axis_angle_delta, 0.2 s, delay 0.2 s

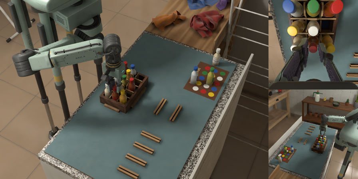R 497 -95 124, 0 0 -100, 97 25 0, 24. Base. Camera 1285 -794 1273, -46 48 -74, 73 69 0

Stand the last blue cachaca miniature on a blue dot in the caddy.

position: 0.0 0.0 1.4; gripper: 2.7
base: 0.0 0.0 0.0
